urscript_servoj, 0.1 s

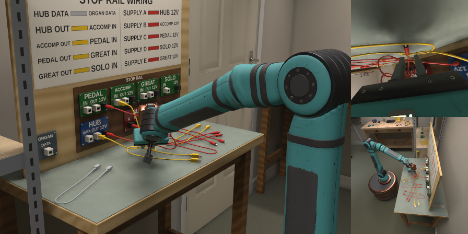R joints 19 -3 120 -64 27 79, 676 -311 902, 54 -61 -58, 75 66 0, 26. Base. Camera -80 788 1374, 49 -83 -27, -86 -51 1
servoj([0.3381, -0.0570, 2.0882, -1.1110, 0.4638, 1.3784])
rq_move(196)
set_base([0.000, 0.000, 0.0000])

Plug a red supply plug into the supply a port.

servoj([0.3377, -0.0554, 2.0993, -1.1340, 0.4587, 1.4039])
